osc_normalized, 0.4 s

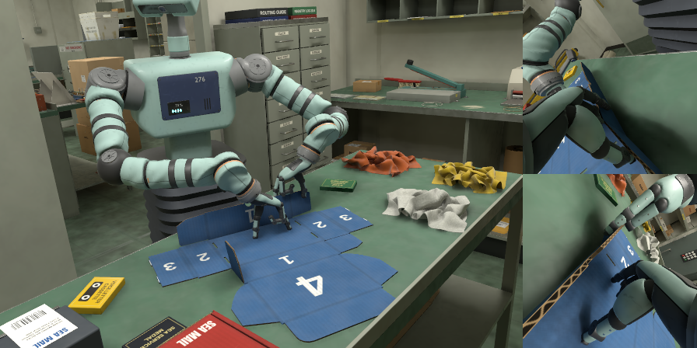R 482 65 12, 15 0 -99, 3 100 1, 57, tips 11 -8 104, 12 85 105, 5 37 62. L 410 156 56, -4 1 -100, 0 100 1, 48, tips 12 2 104, 13 -80 105, 5 -36 62. Base. Camera 1414 -355 510, -87 37 -32, 42 91 -7

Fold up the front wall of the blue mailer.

[0.002, 0.001, -0.001, 0.000, 0.000, 0.000, -0.04, 0.013, 0.020, 0.007, 0.007, -0.001, 0.003, 0.000, 0.000, 0.000, -0.019, -0.034, 0.006, -0.036, 0.143, 0.291, -0.21, 0.006, -0.002, -0.002, -0.006, -0.005, -0.007, 0.000, -0.006, 0.000, 0.000, 0.000, 0.000]
